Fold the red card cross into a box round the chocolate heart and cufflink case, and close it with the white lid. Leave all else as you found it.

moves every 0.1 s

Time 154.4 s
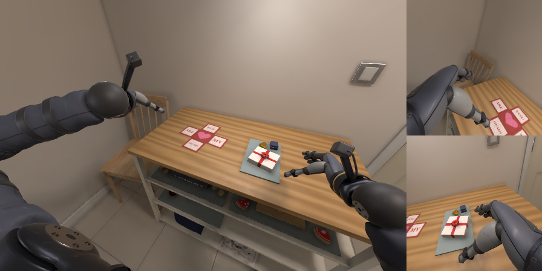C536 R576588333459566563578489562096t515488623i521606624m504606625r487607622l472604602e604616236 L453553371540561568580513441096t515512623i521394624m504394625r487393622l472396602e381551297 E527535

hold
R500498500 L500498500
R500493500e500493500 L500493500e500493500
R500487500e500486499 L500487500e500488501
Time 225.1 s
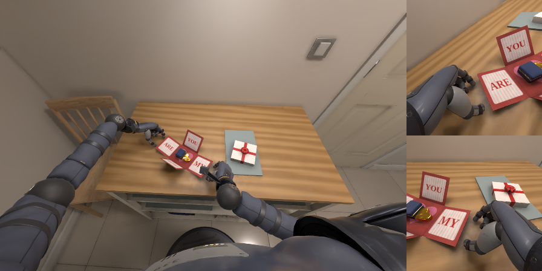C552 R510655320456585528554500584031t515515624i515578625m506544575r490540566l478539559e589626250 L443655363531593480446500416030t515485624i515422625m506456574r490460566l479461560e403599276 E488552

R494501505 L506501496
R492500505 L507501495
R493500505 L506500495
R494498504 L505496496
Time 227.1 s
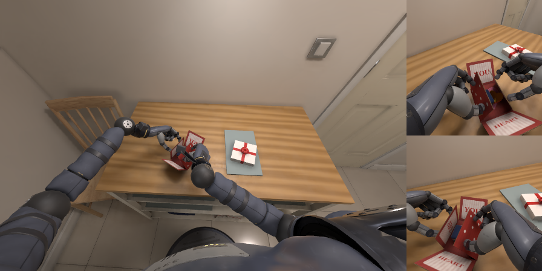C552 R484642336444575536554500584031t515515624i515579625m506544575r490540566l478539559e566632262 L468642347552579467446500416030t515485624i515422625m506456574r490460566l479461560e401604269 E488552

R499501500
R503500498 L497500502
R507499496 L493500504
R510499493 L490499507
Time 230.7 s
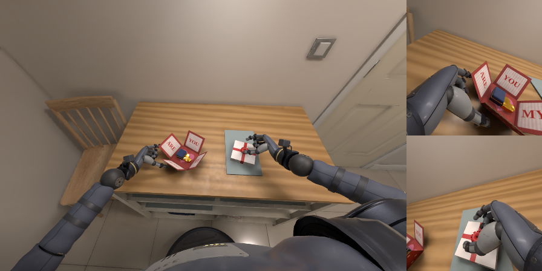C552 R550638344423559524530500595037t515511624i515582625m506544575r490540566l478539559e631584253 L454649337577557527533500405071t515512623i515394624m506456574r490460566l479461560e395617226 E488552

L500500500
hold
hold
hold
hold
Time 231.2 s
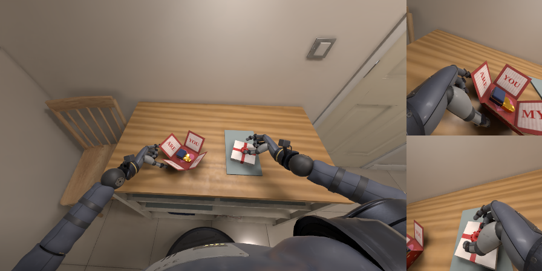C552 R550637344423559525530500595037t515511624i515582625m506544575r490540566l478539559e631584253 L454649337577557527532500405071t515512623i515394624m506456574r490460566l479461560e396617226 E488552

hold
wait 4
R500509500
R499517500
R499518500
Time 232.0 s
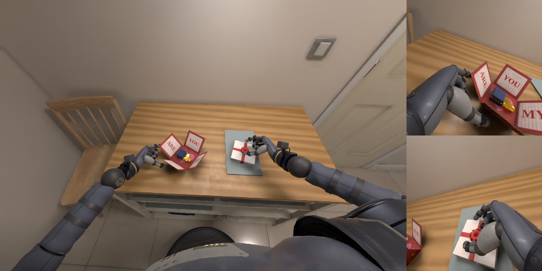C552 R550641344423559525530500595037t515511624i515582625m506544575r490540566l478539559e629587253 L454649337577557527532500405071t515512623i515394624m506456574r490460566l479461560e396617226 E488552

R500516500
R500513500
R500509499
R500505500
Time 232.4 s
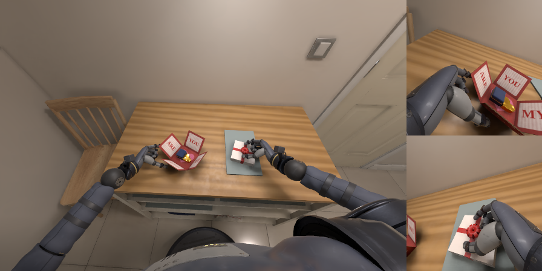C552 R550647344423559525530500595037t515511624i515582625m506544575r490540566l478539559e627592251 L454649337577557527532500405071t515512623i515394624m506456574r490460566l479461560e396617226 E488552

R500502500
hold
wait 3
Rt500503500i500498500
Rt500511500i500490500
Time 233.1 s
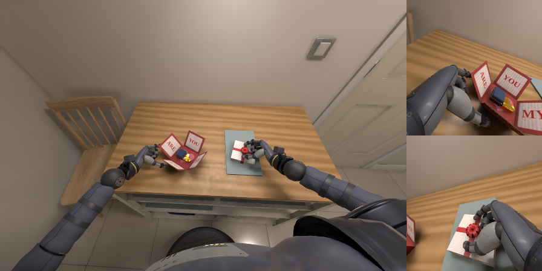C552 R550647344423559525530500595035t515513624i515581625m506544575r490540566l478539559e627592251 L454649337578557527532500405071t515512623i515394624m506456574r490460566l479461560e396617226 E488552

Rt500513500i500488500
Rt500511500i500488500
Rt500502500i500497500m500500499
Rt500502499i500498499m500500497r500500498l500500498
Rt500504499i500496499r500500497
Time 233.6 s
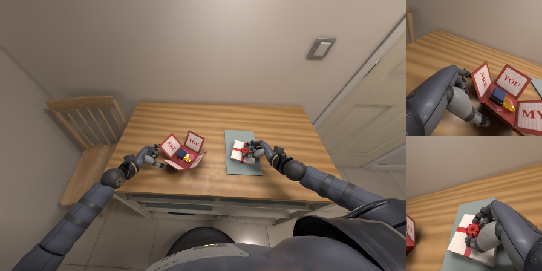C552 R550647344423559525530500595020t515523624i515571625m506544573r490540565l478539558e627592251 L454649337578557527532500405071t515512623i515394624m506456574r490460566l479461560e396617226 E488552

Rm500500497l501500497
Rm500500497r500501498
Rr500501498l500501498
Rm500500498
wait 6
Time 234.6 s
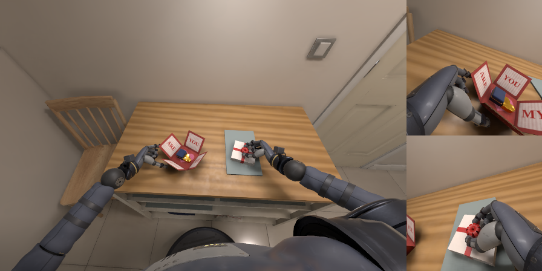C552 R550647344423559525530500595019t515523624i515570625m507544569r490541561l478540555e627592251 L454649337578557527532500405071t515512623i515394624m506456574r490460566l479461560e396617226 E488552

R500489500e506489505
R499478500
R494469500500501501500
R488465501
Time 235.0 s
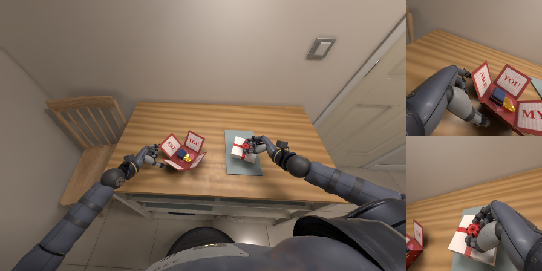C552 R548637344423558525531500595018t515524624i515570625m507544569r490541561l478540555e630586253 L454649337578557527532500405071t515512623i515394624m506456574r490460566l479461560e395617226 E488552

R478466502499502503500
R470469503498503505500
R467474503498504507500
R468479502497505508500e486524511
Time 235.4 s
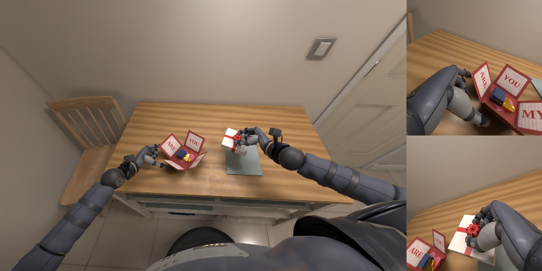C552 R535624346420552528536506593018t515524624i515570625m507544569r490541561l478540555e628588259 L454649337577557527532500405071t515512623i515394624m506456574r490460566l479461560e396617226 E488552

R473487501497506510500e483528506
R478494501497508511500e480532499
R480498501496508512500
R481500501496508512500
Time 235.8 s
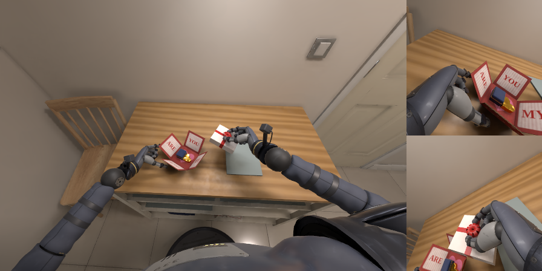C552 R526621346416542534543516589018t515524624i515570625m507544569r490541561l478540555e620601260 L454649337577557527532500405071t515512623i515394624m506456574r490460566l479461560e396617226 E488552

R482502501496508512500
R482502501497508512500
R480504501497507510500
R477505502497506508500
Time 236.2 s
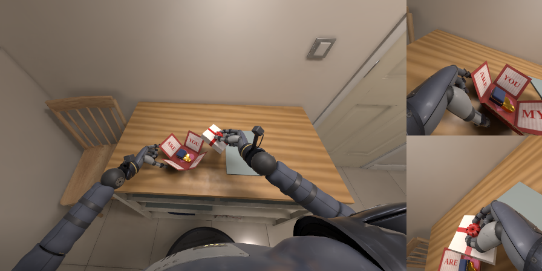C552 R516622347414528543550530581018t515524624i515570625m507544569r490541561l478540555e607615256 L454649337577557527532500405071t515512623i515394624m506456574r490460566l479461560e396617226 E488552

R473507503498504505500e468523501
R471510503e470519504
R473509502e474515504
R479508501
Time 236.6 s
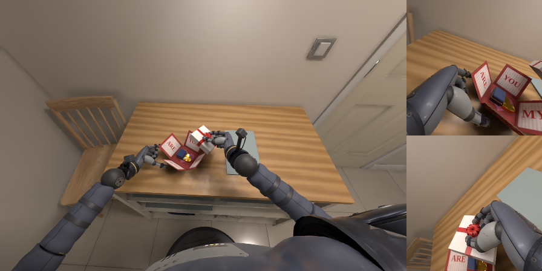C552 R505626348414526544551533580018t515524624i515570625m507544569r490541561l478540555e594624257 L454649337577557527532500405071t515512623i515394624m506456574r490460566l479461560e396617226 E488552

R489504501
R497501500
hold
hold
Ri501497500
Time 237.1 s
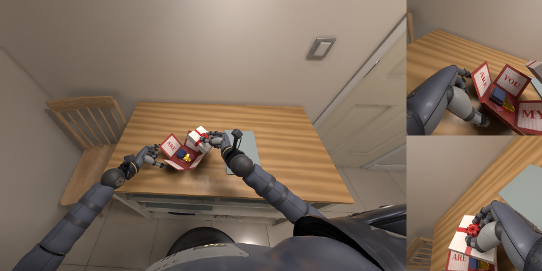C552 R503627348414526544551533580018t515524624i515570625m507544569r490541561l478540555e591625257 L454649337578557527532500405071t515512623i515394624m506456574r490460566l479461560e396617226 E488552

hold
hold
Rt500503500
hold
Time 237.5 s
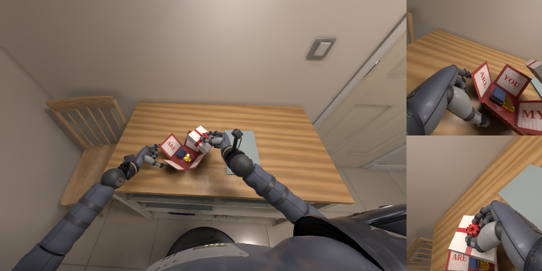C552 R503627348414526544551533580018t515524624i516569625m507544569r490541561l478540555e591625257 L454649337578557527532500405071t515512623i515394624m506456574r490460566l479461560e396617226 E488552

Ri500496500
hold
Rt501504499i500495499
hold
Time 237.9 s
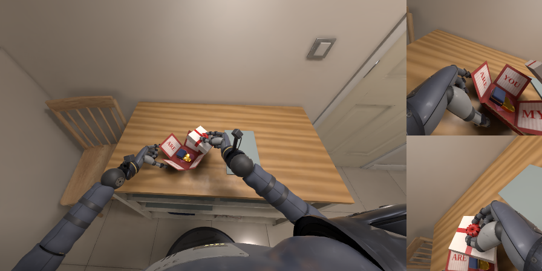C552 R503627348414526544551533580017t515524624i515569626m507544569r490541561l478540555e591625257 L454649337578557527532500405071t515512623i515394624m506456574r490460566l479461560e396617226 E488552

hold
Rt500505499
hold
hold
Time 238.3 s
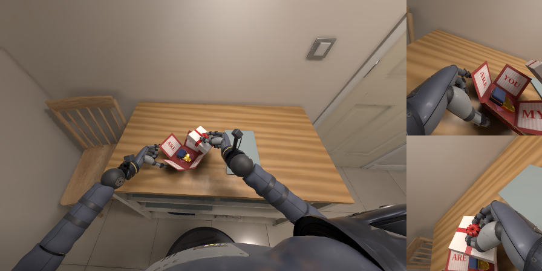C552 R503627348414526544551533580016t515525624i515569625m507544569r490541561l478540555e591625257 L454649337578557527532500405071t515512623i515394624m506456574r490460566l479461560e396617226 E488552

hold
hold
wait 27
Rt501503500i500496499
hold
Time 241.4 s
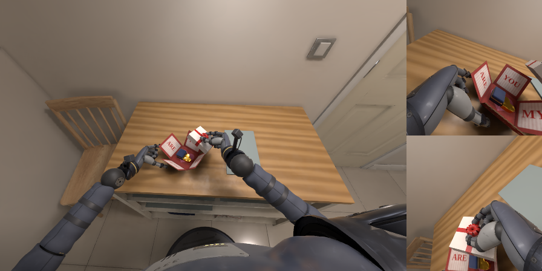C552 R503627348414526544551533580015t515526624i515568625m507544569r490541561l478540555e591625257 L454649337578557527532500405071t515512623i515394624m506456574r490460566l479461560e396617226 E488552

R500501500 Lt500494502i500506502
R501506499 L504498500t500483502i500516502
R503512499 L508495500t500483501i500516501
R503513499 L508495500t500488500i500512500
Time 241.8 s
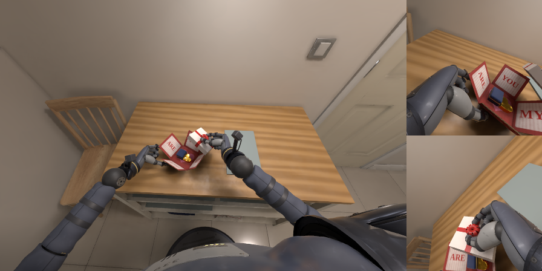C552 R503629348414526544551533580015t515525624i515568625m507544569r490541561l478540555e591625256 L456648337578557527532500405050t515498625i515409626m506456574r490460566l479461560e397618226 E488552

R501511499 L505495500t500490500i500510500
R496507499 L503496500500502500500t500487500i500512500
R492501499500500499500 L502497499500503500500i500511500
R489497499500500498500 L501498499500503500500t500494500i500504500r500500499
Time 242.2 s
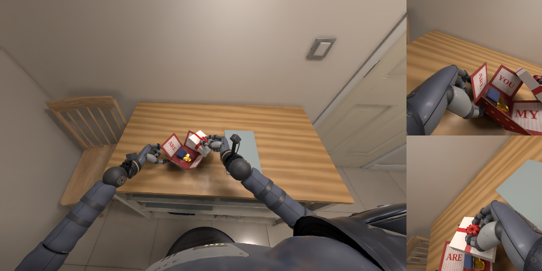C552 R502632348414527544551532580015t516525624i515568625m507544569r490541561l478540555e589626254 L457647337578557525530500405030t515485625i515422626m506456574r490460566l479461560e396618227 E488552

R488494499e493503507 L501497499500504500500t501488499i501509499m500500497r500500497l500500498
R489494498500499499500 L502497499500504500500t501483497i501515497
R490494499500499499500 L502497499500504500500t501484497i501515497m500500497r500500497l501500497
R491495499500500498500 L503497499500505500500t501494499i501508499m500500497r500500497l501499497
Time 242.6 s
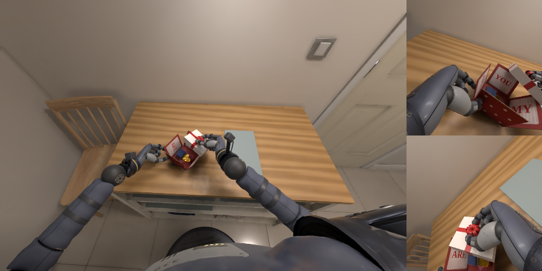C552 R497630347415529544551531580015t516525624i515568625m507544569r490541561l478540555e586627257 L458645336579557520525500403008t516470622i516435623m506456571r490460564l479461557e393615230 E488552

R491495499 L502497499500505500500t500507501i500495501m500500497r500500497
R491496499500499499500 L503497500500505500500i499492502m500500497r500500497l500500498
R491496499500499499500 L503498500500505500500r499499498l500499498
R491496498500500498500 L503498500500506500500t500504501l500499499
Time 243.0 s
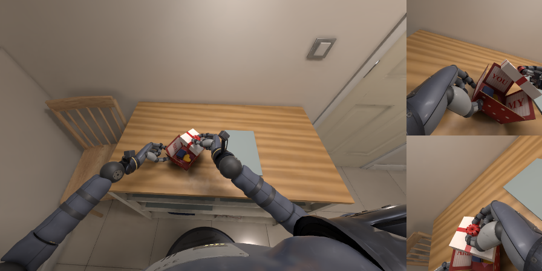C552 R493628347415530543551530580015t516526624i515568625m507544569r490541561l478540555e582629259 L459644336581557514517500401017t515476623i515429625m506456567r490460560l479460554e390612233 E488552

R491496498 L503498499500506500500i500498500m500500501r500499500e491489510
R491497498500499499500 L503498499500506500500t500503500m500500502r500499502l500501502
R491498498500499499500 L503498500500507500500t500502500i500498500m500500503r500500502
R491498498500500498500 L504499500500508500500r500500502l500501502
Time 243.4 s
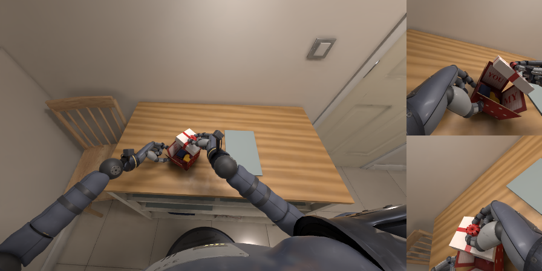C552 R489627346415532542551529581015t515526624i515568625m507544569r490541561l478540555e578630260 L461644336582557506507500400022t515479624i515427625m506457569r490459561l479460555e387608238 E488552

R491498499t499504499 L504499500500508500500m500500502r500500502l500500502
R491498499500499499500 L503499500500509500500t500501500m500500502r500500502
R491499498500499498500e495501506 L504498501500510500500i500499500
R492501499498498494500 Lr500500501l501500501
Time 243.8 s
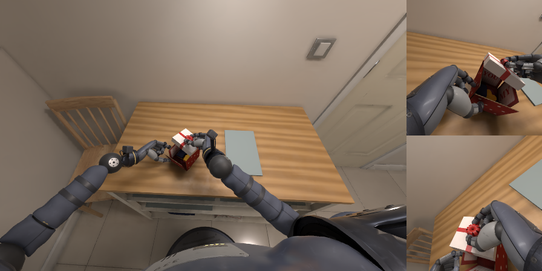C552 R486626345416534542552528581015t514526624i515568625m507544569r490541561l478540555e575630261 L462643335582558497496500400023t515480624i515427625m506457571r490459563l478460557e387608242 E488552

R493503501495497490500 L502499500m500500501
R493503502493496488500 L501500500500498500500r500500501
R493503501493496488500 L500500500500497500500
R495502500494497493500 L500499500500495500500
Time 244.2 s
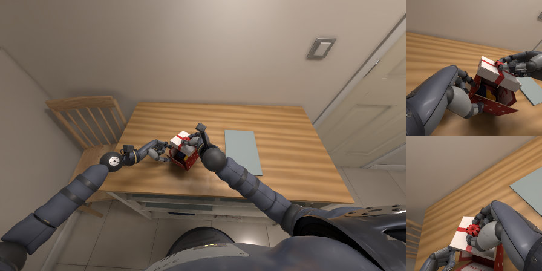C552 R482628345421551534552526581015t514526624i515568625m507544569r490541561l478540555e571629270 L463643335582557496495500400024t515480624i515426625m506457572r490459564l479460558e387607242 E488552

R497499499495499499500 L502497501500493500500e495495498
R499498498496500502500 L504495501500492500500
R500499499496500503500 L504494502500490500500
R500500499497500502500 L505496501500489500500
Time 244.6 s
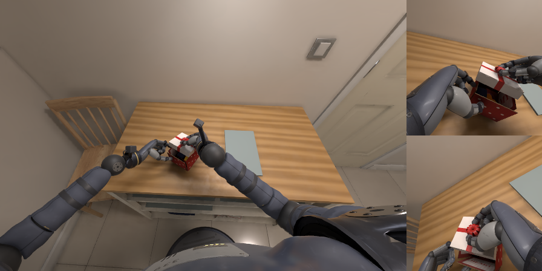C552 R482628345421553530551532580015t514526624i515568625m507544569r490541561l478540555e569629271 L464641336582558506507500400024t515481624i515426625m506457572r490459564l479460558e386607240 E488552

R500500499498500501500 L506495502500488500500m500500501
L504497502500486500500l500500501
R500500499t502503500 L502498502500485500500t500494500i500504500
R499501498502500499500 L499499501500485500500t500501500i500499500m500500501r500500502
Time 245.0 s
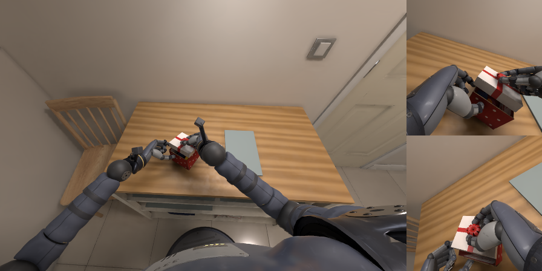C552 R482628344420553529551534579015t514526624i515568625m507544569r490541561l478540555e569629271 L465640338579557522527500404023t514480624i515426625m506457573r490459565l479460559e396617233 E488552

R498502498503500498500 L496500501500486500500
R498502498502500499500 L496501501500491500500t502503500
Ll500501501
hold
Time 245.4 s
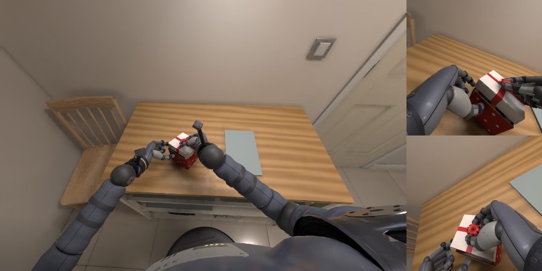C552 R481629344421553530551530580015t516526625i515568625m507544569r490541561l478540555e569629271 L464640339575557532540500408027t514483624i515425625m506457574r490459566l479461559e403623228 E488552

L500500500
hold
Lt502499501
hold
